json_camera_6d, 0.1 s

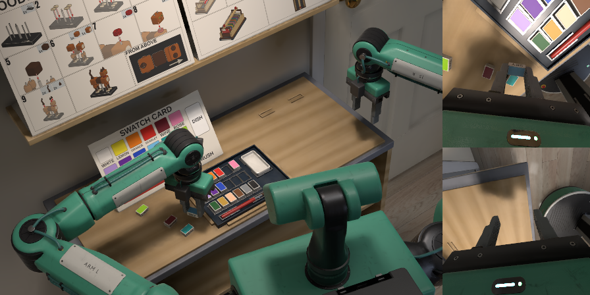R 377 -93 1794, 8 72 69, 55 55 -64, 60. L -68 152 1690, 8 72 69, 90 24 -36, 29. Base. Camera 1331, -8 -71 -70
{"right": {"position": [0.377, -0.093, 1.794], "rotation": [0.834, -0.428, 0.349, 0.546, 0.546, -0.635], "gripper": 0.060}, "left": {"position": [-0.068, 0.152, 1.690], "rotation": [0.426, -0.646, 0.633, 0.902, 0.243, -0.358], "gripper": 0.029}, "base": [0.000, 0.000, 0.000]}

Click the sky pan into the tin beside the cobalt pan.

{"right": {"position": [0.377, -0.093, 1.794], "rotation": [0.834, -0.428, 0.349, 0.546, 0.546, -0.635], "gripper": 0.060}, "left": {"position": [-0.037, 0.121, 1.715], "rotation": [0.563, -0.605, 0.563, 0.823, 0.345, -0.452], "gripper": 0.018}, "base": [0.000, 0.000, 0.000]}
